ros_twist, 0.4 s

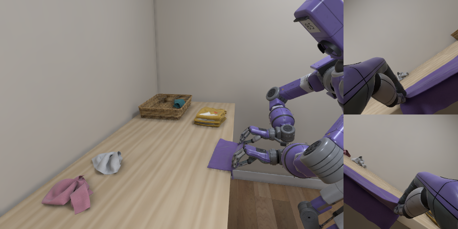R 452 -114 817, 71 0 -71, 71 0 71, 0, tips 17 41 125, 17 52 126, 4 45 124, -12 47 122. L 482 131 829, 71 0 -70, -70 0 -71, 0, tips 10 -37 125, 18 -46 124, 5 -50 126, -13 -47 122. Base. Camera 495 1039 1333, 27 -91 -30, -96 -27 -3

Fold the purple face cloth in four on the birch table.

right_twist: {linear: {x: 0.000, y: 0.000, z: 0.000}, angular: {x: 0.00, y: 0.00, z: 0.00}}
right_gripper: {position: 0.000}
right_thumb: {thumb_x: 0.000, thumb_y: 0.000, thumb_z: 0.000}
right_index: {index_x: 0.000, index_y: 0.000, index_z: 0.000}
right_middle: {middle_x: 0.000, middle_y: 0.000, middle_z: 0.000}
right_ring: {ring_x: 0.000, ring_y: 0.000, ring_z: 0.000}
left_twist: {linear: {x: 0.000, y: 0.000, z: 0.000}, angular: {x: 0.00, y: 0.00, z: 0.00}}
left_gripper: {position: 0.000}
left_thumb: {thumb_x: 0.000, thumb_y: 0.000, thumb_z: 0.000}
left_index: {index_x: 0.000, index_y: 0.000, index_z: 0.000}
left_middle: {middle_x: 0.000, middle_y: 0.000, middle_z: 0.000}
left_ring: {ring_x: 0.000, ring_y: 0.000, ring_z: 0.000}
cmd_vel: {linear: {x: 0.000, y: 0.000}, angular: {z: 0.000}}
